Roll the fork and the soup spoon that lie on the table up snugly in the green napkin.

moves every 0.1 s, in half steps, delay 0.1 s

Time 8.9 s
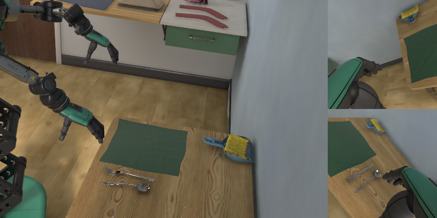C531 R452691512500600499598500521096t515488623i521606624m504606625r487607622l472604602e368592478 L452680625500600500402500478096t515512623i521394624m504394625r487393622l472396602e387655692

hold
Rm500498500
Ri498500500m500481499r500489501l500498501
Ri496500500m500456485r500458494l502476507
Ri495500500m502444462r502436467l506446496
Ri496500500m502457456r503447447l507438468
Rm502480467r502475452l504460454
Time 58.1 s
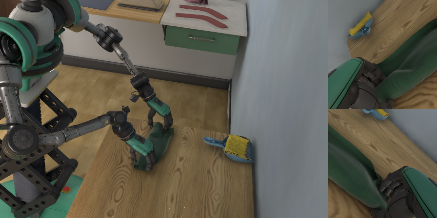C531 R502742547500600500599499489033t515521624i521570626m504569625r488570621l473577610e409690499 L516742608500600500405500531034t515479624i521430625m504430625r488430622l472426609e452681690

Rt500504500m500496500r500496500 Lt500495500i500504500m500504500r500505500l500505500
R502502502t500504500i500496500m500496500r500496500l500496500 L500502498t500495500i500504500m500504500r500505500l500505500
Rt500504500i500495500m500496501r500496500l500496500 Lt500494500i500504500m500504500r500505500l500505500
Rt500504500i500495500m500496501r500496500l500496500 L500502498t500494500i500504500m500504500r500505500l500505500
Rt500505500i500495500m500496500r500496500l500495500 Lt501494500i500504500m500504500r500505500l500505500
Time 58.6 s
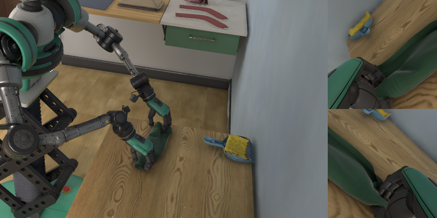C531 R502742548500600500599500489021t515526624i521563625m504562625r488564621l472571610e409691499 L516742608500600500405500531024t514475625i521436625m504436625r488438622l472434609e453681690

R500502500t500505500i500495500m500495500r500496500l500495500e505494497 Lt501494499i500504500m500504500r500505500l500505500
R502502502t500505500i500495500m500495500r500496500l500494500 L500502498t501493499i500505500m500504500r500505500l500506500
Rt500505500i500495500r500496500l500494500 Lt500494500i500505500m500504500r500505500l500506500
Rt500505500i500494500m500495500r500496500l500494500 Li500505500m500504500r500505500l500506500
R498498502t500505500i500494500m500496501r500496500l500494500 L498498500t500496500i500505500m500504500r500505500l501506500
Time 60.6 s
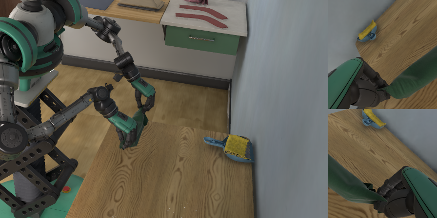C531 R486724552500600500599500489000t515535626i523551626m504550627r488547622l472549609e404686492 L499724611500600500405500531000t514462626i520449626m504450626r488453622l473451609e449675700

R539546490 L539546492e511510480
R537544492 L539542492
R537540492 L539536490i500511496
R537532492 L539532492
R537526492 L537526492
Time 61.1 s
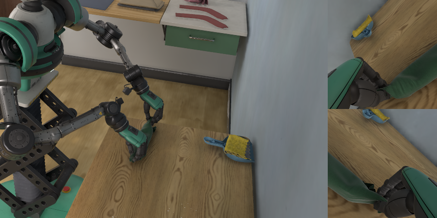C531 R496736550500600500599500489000t515535626i523551626m504550627r488547622l472549609e408689496 L509736608499600501405499531000t514462626i521449626m504450626r488453622l473451609e452679694

R534520493 L532520493
R528516494 L528516494
R517510498 L517510496
hold
R500500500
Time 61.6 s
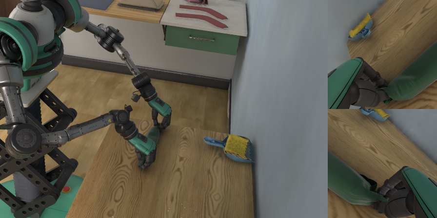C531 R504741548500600500599500489000t515535626i523551626m504550627r488547622l472549609e411690499 L517741607500600500405499531000t515462626i522450626m504450626r488453622l473451609e454681689

hold
hold
hold
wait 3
Rt501520493i497489496m501494497r500501500 Li498510496r499499500l499500500
R500498500t501511496i498498499m500502498r499508501l498507501 L500500500t501490496i499501499m500497499r499492501l498493501
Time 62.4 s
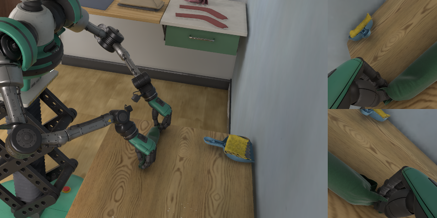C531 R504741548500600500599500489000t515535626i523551626m504550627r488547622l472549609e411690499 L518741607500600500405500531000t515462626i522450626m504450626r488453622l473451609e454681689

Rt500495499i499513501m500516500r499519501l498516502 L500498500t500507499i500484502m500484500r499482501l498482501
R500496500t500485499i500522500m500521499r499522501l500523501 Lt500518499i500478501m500475501r500473501l500478500
Rt500482499i500524500m501519499r500521500 L498496500t500520499i500475500m501480500r500481499l501483499
R500492500i500516498m500512499r501511499 L498492500t500515499i500482498m501489499r501488499l501491499
R500480500t500495500i500506499m500505500r501506499l501507499 L500480500t500506500i500493498l501493499
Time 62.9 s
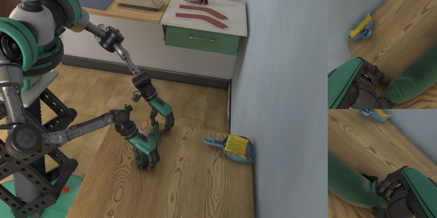C531 R504741548500600500599500489035t515522624i521572626m504571625r487571622l472572610e411690499 L517741607500600500405500531035t515478625i521429627m504428626r487428622l472429610e454681689

R500464500i500500499 L500466502t500501500i500500499m500499500
R500452498 L500452502
R499444496500498500500 L499444504500502500500
R491438486500492500500 L496438516500508500500e504468526
R481434473500484500500 L493434531500516500500
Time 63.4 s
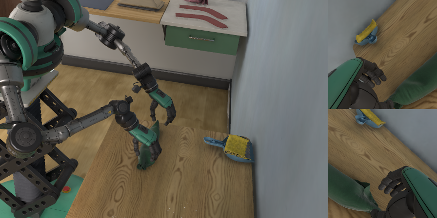C531 R504729548500600500600500491040t515519625i521574625m504574625r488575622l472577610e412688497 L517730607500600500405500532040t515481624i521426625m504426625r488425622l473423609e455678691

R468438452500474500500 L489438557500526502500
R457446435500464502500e447432428 L485446576500536502500
R451452427500460502500e436418428 L482452586500540500500
R454454430500460500500 L485456585500540500500
R462466442500468500500 L489464567500532500500
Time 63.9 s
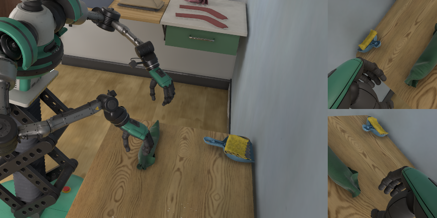C531 R494714533500600499598500519040t515519625i521574625m504574625r488575622l472577610e402673482 L514715625500600500418500558040t515481624i521426625m504426625r488425622l473423609e448664707

R474476459500478500500 L493476548500522500500
R488488479502488500500 L497488524500512502500
hold
hold
hold
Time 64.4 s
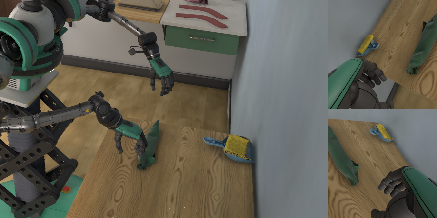C531 R490710526501600500595499532040t515519625i521574625m504574625r488575622l472577610e393662476 L512710633500600500427500569040t515481624i521426625m504426625r488425622l473423609e442656715

hold
hold
hold
hold
hold
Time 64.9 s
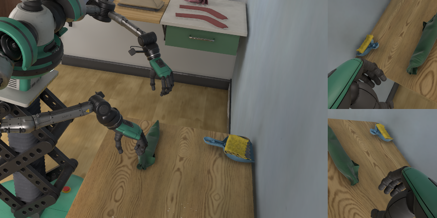C531 R490710526500600500595500532040t515519625i521574625m504574625r488575622l472577610e393662476 L513710633500600500427500568040t515481624i521426625m504426625r488425622l473423609e442656715

hold
hold
hold
hold
hold
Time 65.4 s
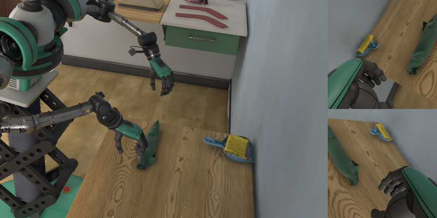C531 R490710526500600500595500532040t515519625i521574625m504574625r488575622l472577610e393662476 L513710633500600500427500568040t515481624i521426625m504426625r488425622l473423609e442656715

done
